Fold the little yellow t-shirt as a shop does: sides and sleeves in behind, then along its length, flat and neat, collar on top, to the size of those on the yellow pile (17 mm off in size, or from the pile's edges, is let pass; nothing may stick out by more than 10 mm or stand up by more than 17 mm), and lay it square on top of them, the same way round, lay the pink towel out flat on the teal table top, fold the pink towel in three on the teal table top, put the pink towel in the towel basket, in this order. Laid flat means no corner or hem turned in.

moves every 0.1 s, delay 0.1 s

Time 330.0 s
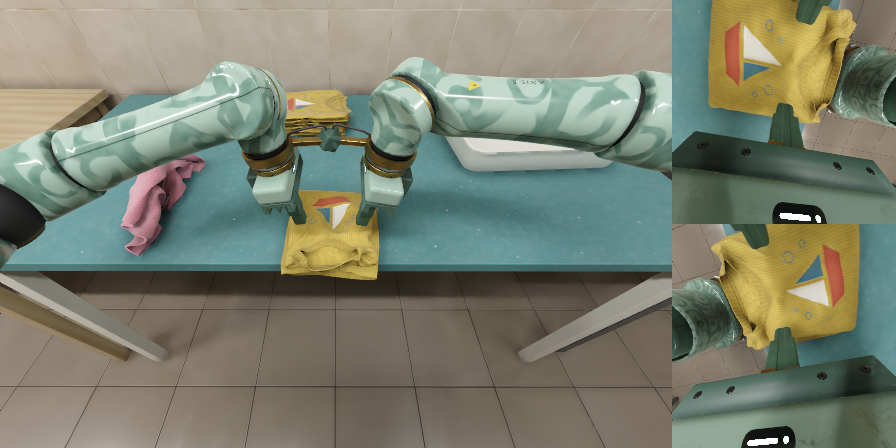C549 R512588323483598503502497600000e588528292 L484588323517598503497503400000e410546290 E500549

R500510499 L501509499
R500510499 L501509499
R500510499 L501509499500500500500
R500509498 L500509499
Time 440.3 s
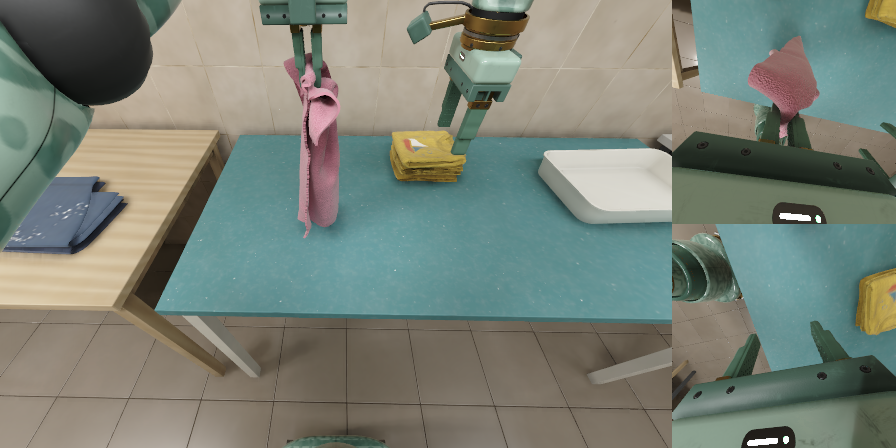C549 R547557341500600501499499600071e592498284 L490542355500600500600500502011e458508293 E500549

hold
hold
hold
hold
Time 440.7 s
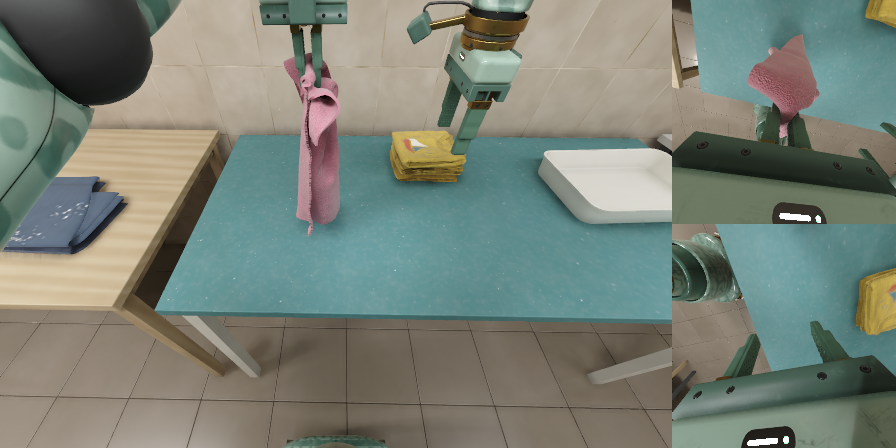C549 R547557341500600501499499600071e592498284 L490542355500600500600500502011e458508293 E500549

hold
hold
hold
hold
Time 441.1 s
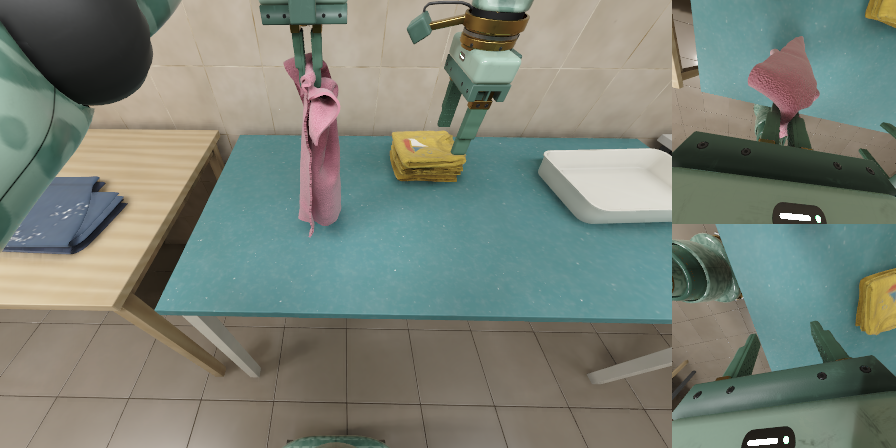C549 R547557341500600501499499600071e592498284 L490542355500600500600500502011e458508293 E500549

hold
hold
hold
hold
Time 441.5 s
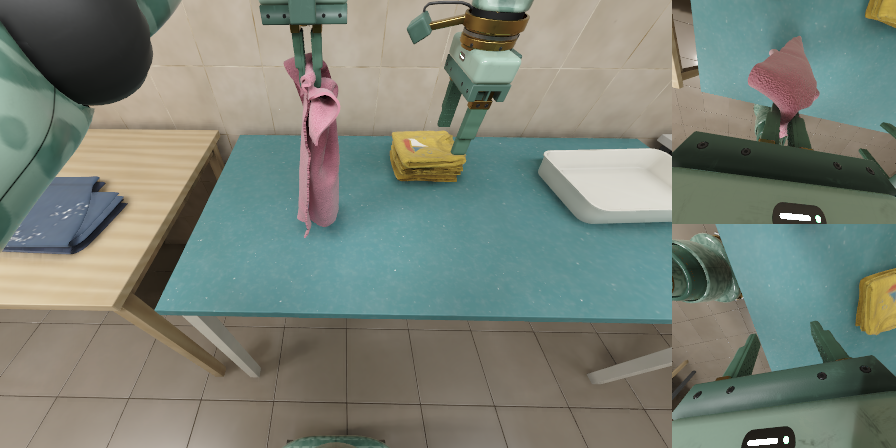C549 R547557341500600501499499600071e592498284 L490542355500600500600500502011e458508293 E500549

hold
hold
hold
hold
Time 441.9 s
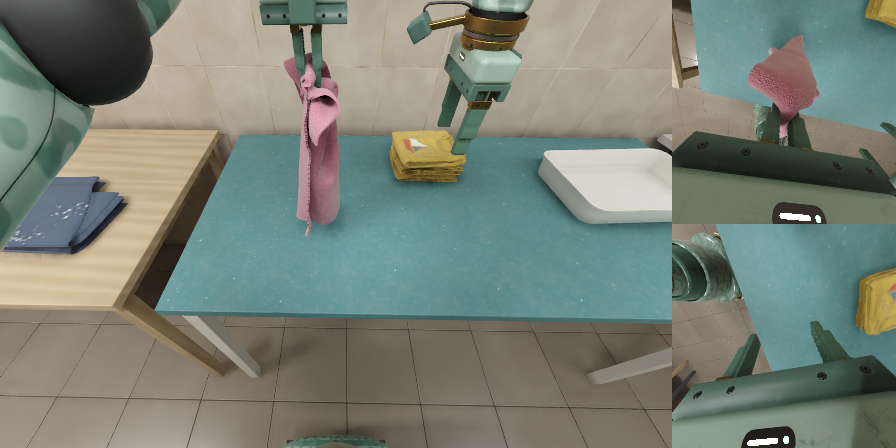C549 R547557341500600501499499600071e592498284 L490542355500600500600500502011e458508293 E500549

hold
hold
hold
hold
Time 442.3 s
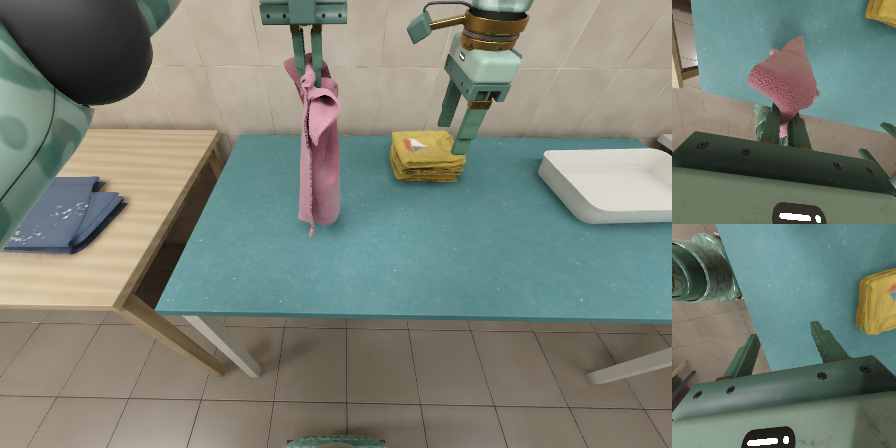C549 R547557341500600501499499600071e592498284 L490542355500600500600500502011e458508293 E500549

hold
hold
hold
hold
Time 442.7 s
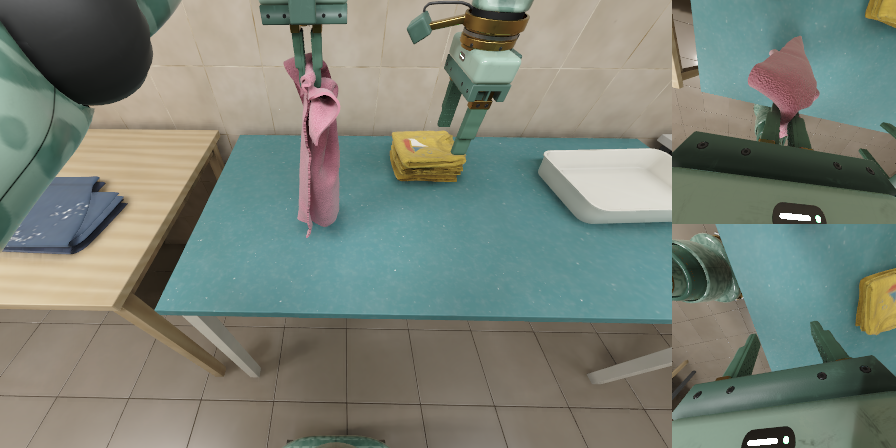C549 R547557341500600501499499600071e592498284 L490542355500600500600500502011e458508293 E500549

hold
hold
hold
hold
